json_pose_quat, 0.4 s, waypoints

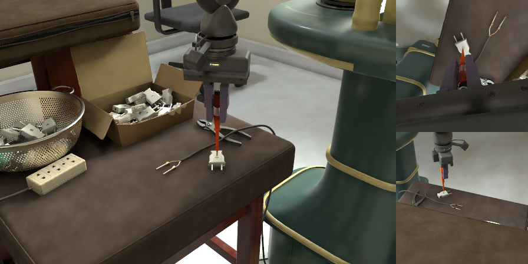R 75 401 115, 0 1 -100, 82 57 1, 14. Camera -411 885 464, 65 -58 -49, -68 -74 -2
{"arm": {"position": [0.075, 0.401, 0.115], "rotation": [0.001, -0.464, -0.886, -0.004], "gripper": 0.014}}

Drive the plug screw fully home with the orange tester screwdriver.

{"arm": {"position": [0.071, 0.394, 0.116], "rotation": [0.002, -0.101, -0.995, -0.004], "gripper": 0.005}}
